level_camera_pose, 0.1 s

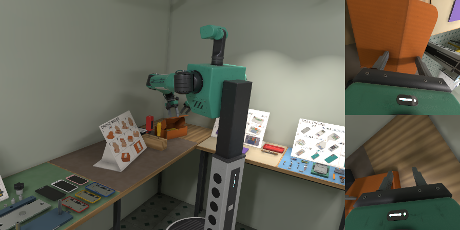R 149 640 2443, -48 82 30, 74 19 65, 55. L 59 624 2235, 27 92 -30, 62 -40 -68, 76. Base. Camera 801, 2 26 96, 100 -7 0
R537660861452582530574519565055 L515656809527592470562460432076 B500500500

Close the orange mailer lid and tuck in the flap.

R524663866460590516574522563064
